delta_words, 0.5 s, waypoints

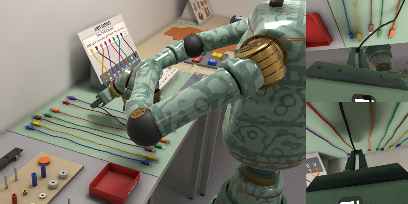R -177 675 1280, -64 70 32, -42 3 -91, 11. L 51 632 1007, 17 97 -17, 69 1 73, 11. Base. Camera 729, 3 45 89, 100 -7 0

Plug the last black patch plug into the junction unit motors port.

R right 30 up 50 away 11 tipaway 25 ccw 28 tipright 12 close 11 L left 46 up 17 away 28 tipaway 10 ccw 10 tipleft 15 close 11 B500500500
